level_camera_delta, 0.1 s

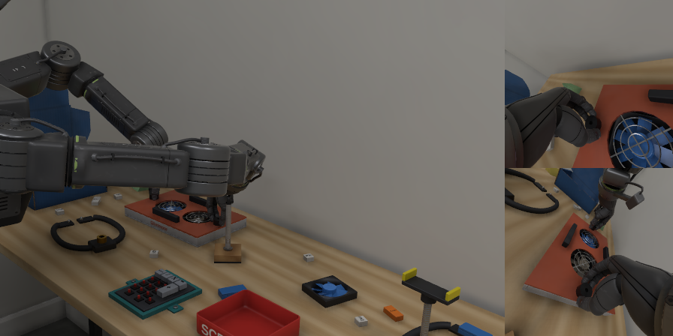R -65 587 1386, 0 100 0, -52 0 85, 19, tips 13 23 104, 21 55 105, 6 54 105, -8 35 48, -18 34 44. L -243 586 1544, 0 100 0, 19 0 -98, 18, tips 12 -23 104, 21 -53 105, 5 -55 105, -9 -35 47, -18 -35 43. Base. Camera 629, 1 31 95, 100 -3 0

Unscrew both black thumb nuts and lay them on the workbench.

R500499500500501500485t499513497i498493498m500495499r500500500l500500500 L500500498500500500485t503488497i498506499m500506498r500499500l500500500 B500500500
